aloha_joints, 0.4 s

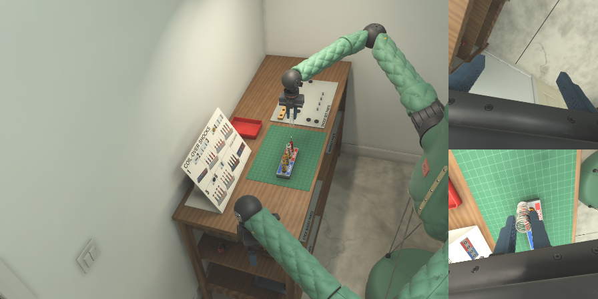R joints -34 106 38 118 103 -86 -34, 617 -487 195, 0 0 -100, -95 32 0, 21. L joints 91 46 -77 96 92 -103 50, 821 257 230, 0 0 -100, 0 100 0, 110. Torso joints 581. Base. Camera 755 1019 1395, 10 -73 -67, -99 -3 -12
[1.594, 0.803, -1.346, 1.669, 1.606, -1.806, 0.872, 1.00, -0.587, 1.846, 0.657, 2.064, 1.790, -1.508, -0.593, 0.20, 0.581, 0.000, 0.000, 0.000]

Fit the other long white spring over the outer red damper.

[1.594, 0.803, -1.346, 1.671, 1.605, -1.805, 0.873, 1.00, -0.625, 1.930, 0.683, 2.086, 1.832, -1.445, -0.521, 0.00, 0.582, 0.000, 0.000, 0.000]
